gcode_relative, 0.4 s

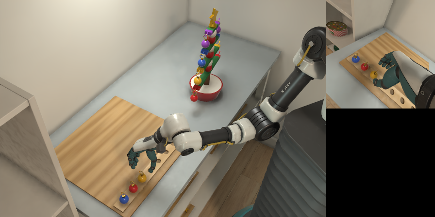R 561 -298 90, 17 19 -97, 74 -67 0, 49, tips 16 15 124, 21 78 125, 4 79 125, -12 79 122, -28 81 110. Base. Camera 775 374 1074, -29 -65 -70, -91 41 0

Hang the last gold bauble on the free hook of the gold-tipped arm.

G91 G1 X4.6 Y4.6 Z-41.7 A0.1 B0.1 C0.2 S48.8
